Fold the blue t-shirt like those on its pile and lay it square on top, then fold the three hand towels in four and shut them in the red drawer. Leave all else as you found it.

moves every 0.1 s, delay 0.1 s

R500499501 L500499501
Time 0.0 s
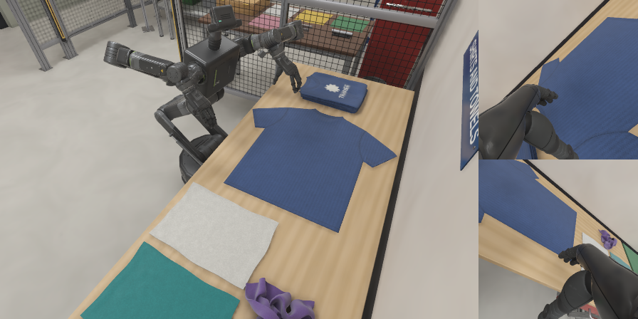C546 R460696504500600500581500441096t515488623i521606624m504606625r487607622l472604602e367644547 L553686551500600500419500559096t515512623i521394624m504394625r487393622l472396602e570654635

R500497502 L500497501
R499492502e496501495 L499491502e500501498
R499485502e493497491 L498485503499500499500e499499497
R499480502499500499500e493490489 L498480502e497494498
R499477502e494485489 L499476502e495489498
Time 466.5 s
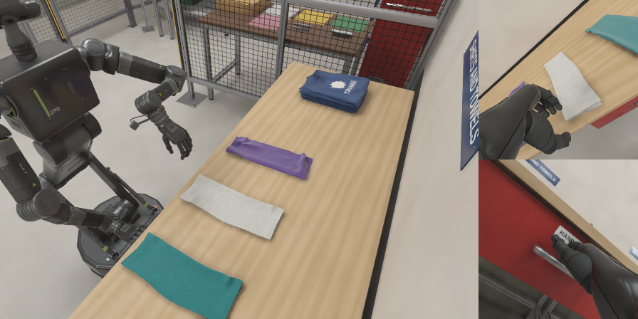C546 R406776396570562463554421471000t565595580i524580605m505584611r487579606l467584609e328701392 L437699452500600500413500549042t515482624i521425625m504424625r488424622l472422609e425669541

R500504500501501500500
R500505500
R499505500
R499505500
R499505500l500496501
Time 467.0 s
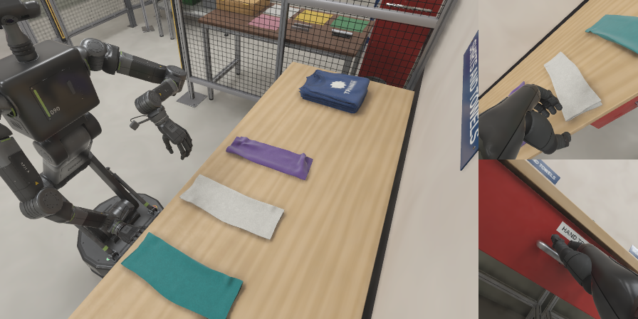C546 R406779396569562463554421470000t565595580i524580605m505584611r487579606l467586609e329703396 L437699452500600500413500549042t515482624i521425625m504424625r488424622l472422609e425669541

R499499500500500500500l500492501
Rl500488502
Rl501486502
hold
Rl500493502
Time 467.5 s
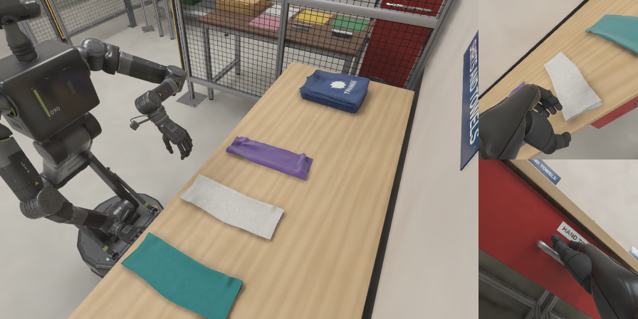C546 R406779396569561462554421471000t565595580i524580605m505584611r487579606l467581610e329702395 L437699452500600500413500549042t515482624i521425625m504424625r488424622l472422609e425669541

Rl500498501
R497502502502500500500l502496501
Rl502510497
Rl504515495
Rl503516494
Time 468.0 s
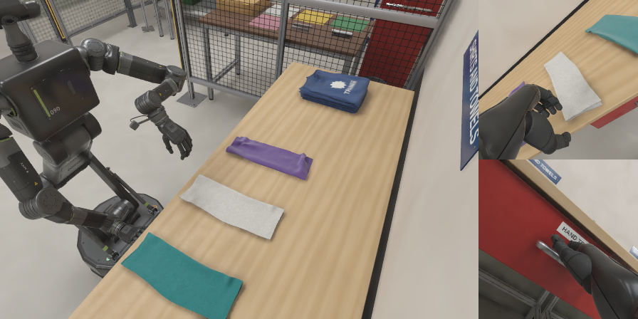C546 R406779396569562463555422470000t565595580i524580605m505584611r487579606l468587609e329702395 L437699452500600500413500549042t515482624i521425625m504424625r488424622l472422609e425669541

Rl502512495
Rl500504499
Rl498500500
Rl497499501
hold
hold
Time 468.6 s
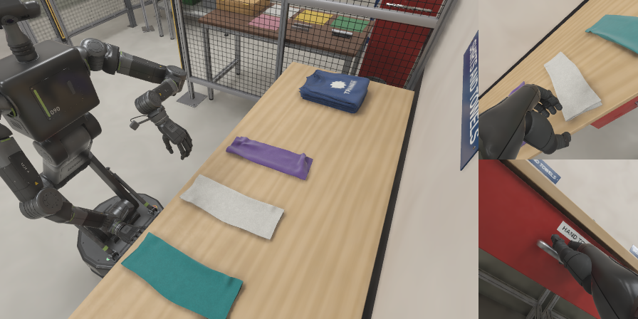C546 R406779396569562463554422470000t565595580i524580605m505584611r487579606l469600604e328703395 L437699452500600500413500549042t515482624i521425625m504424625r488424622l472422609e425669541

hold
R499500500
R499501500
R499502500
R499501500499500500500
R499501500
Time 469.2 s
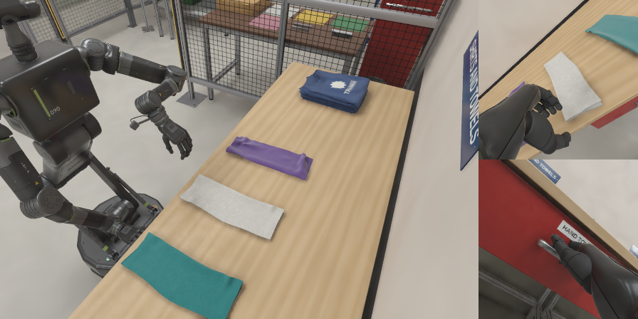C546 R405780396569562463554422470000t565595580i524580605m505584611r487579606l468601604e328703396 L437699452500600500413500549042t515482624i521425625m504424625r488424622l472422609e425669541

R500501500
R500501500
R499501500
R499502500l500499501
R499502500500499500500l500498501
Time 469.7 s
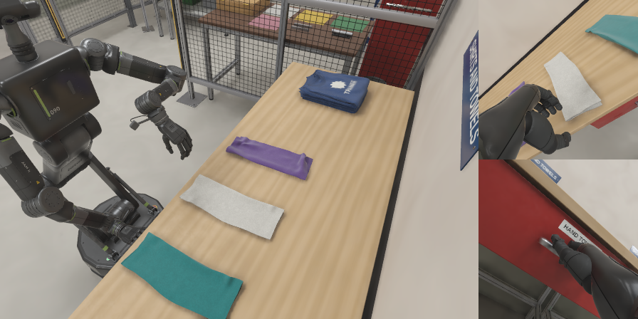C546 R405781396569562462554421471000t565595580i524580605m505584611r487579606l468602604e328703398 L437699452500600500413500549042t515482624i521425625m504424625r488424622l472422609e425669541

Rl500496502
Rl500494503
Rl500493503
R500500500500500500500
R499500500l501494503
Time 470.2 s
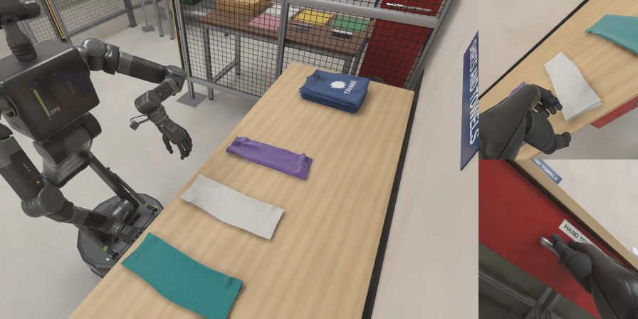C546 R405781396569561462555421472000t565595580i524580605m505584611r487579606l467600604e328703398 L437699452500600500413500549042t515482624i521425625m504424625r488424622l472422609e425669541

Rl501497501
Rl501501499
Rl501504498
Rl501506497
R499501501502500499500l500506497
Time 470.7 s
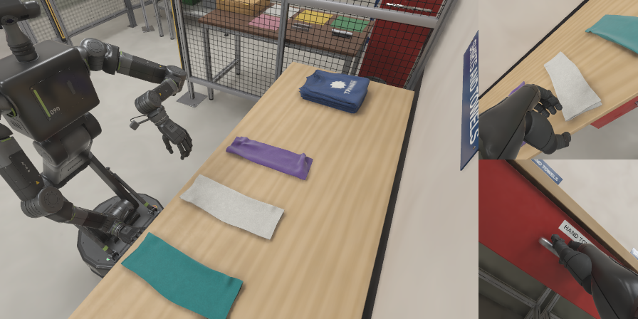C546 R405780396569562462555421472000t565595580i524580605m505584611r487579606l469600605e328703397 L437699452500600500413500549042t515482624i521425625m504424625r488424622l472422609e425669541

R498499502l499505497
R496498502501501499500l498501499
R495498502l499498501
R494499503501500500500l500497502
R493499504l500495503
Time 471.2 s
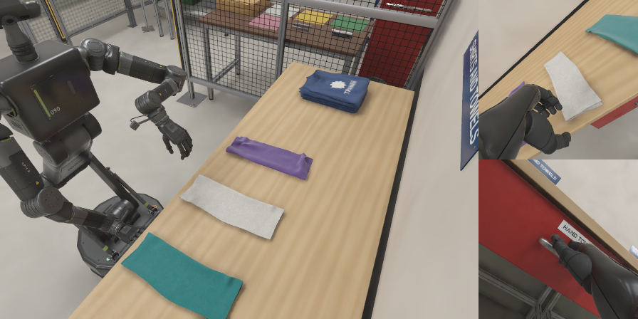C546 R404780397569562463554421470000t565595580i524581606m505584611r487579606l468603603e328704397 L437699452500600500413500549042t515482624i521425625m504424625r488424622l472422609e425669541

R492499505501500499500l500494503
R491499505l500493503
R490499506l500493503
R490499506
R490499505
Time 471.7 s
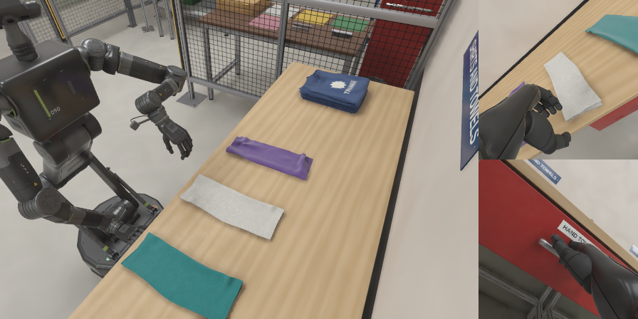C546 R402780398569562464555422470000t565595580i524581606m505584611r487579606l468598605e327703395 L437699452500600500413500549042t515482624i521425625m504424625r488424622l472422609e425669541

R491500505l501494503
R492500504l501494503
R492500504
R492501504l501495502
R492501505l500499501
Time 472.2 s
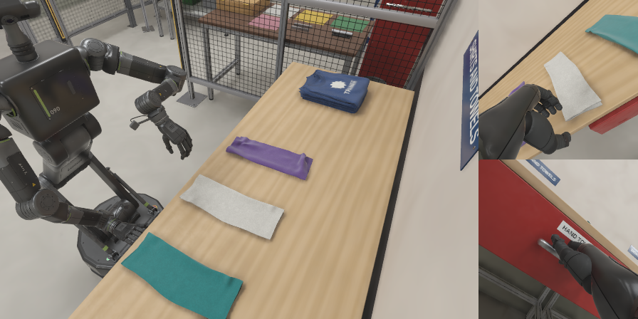C546 R399780400569562463554421470000t565595580i524581606m505584611r487579606l469597606e325704395 L437699452500600500413500549042t515482624i521425625m504424625r488424622l472422609e425669541

R492502505l499502499
R492502504l498505498
R493500504l498505497
R493500504l498502499
R492500504
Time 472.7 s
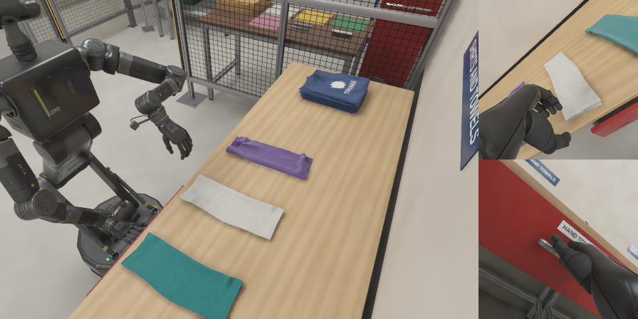C546 R396780401569562463554422470000t565595580i524581606m505584611r487579606l468602603e323704395 L437699452500600500413500549042t515482624i521425625m504424625r488424622l472422609e425669541

R492500504l499500500
R492500504l501498501
R493500504l502496502
R493499504l503494503
R493499504l503494503
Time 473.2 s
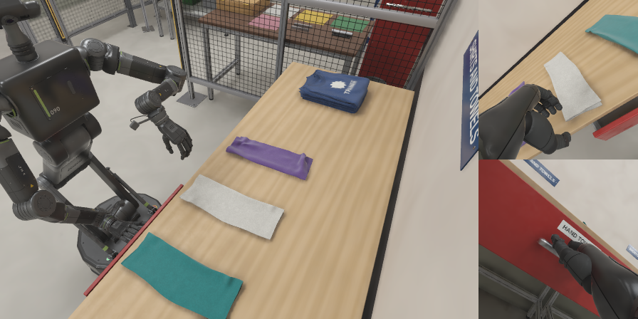C546 R393780403569562463554422470000t565595580i524581606m505584611r487579606l468601604e322705395 L437699452500600500413500549042t515482624i521425625m504424625r488424622l472422609e425669541

R493500504l502494503
R493500504l501493503
R492500504l499495502
R492501504l498497501
R493501504l497499500
